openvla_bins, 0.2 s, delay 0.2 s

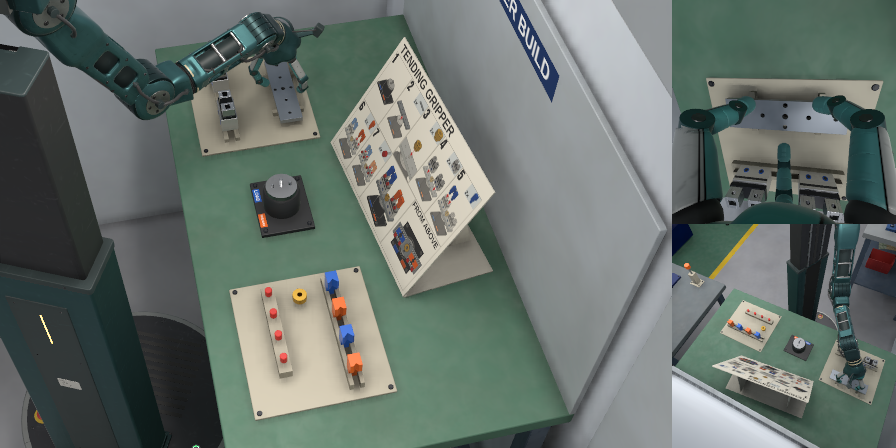R -111 -327 2107, 12 47 88, -28 86 -42, 76, tips 0 -46 153, 40 23 152, -40 23 152. Base. Camera 1548, 2 -60 -80

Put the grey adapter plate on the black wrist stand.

128 134 136 122 125 130 132 128 128 128 128 128 128 128 128 128 128 128 128
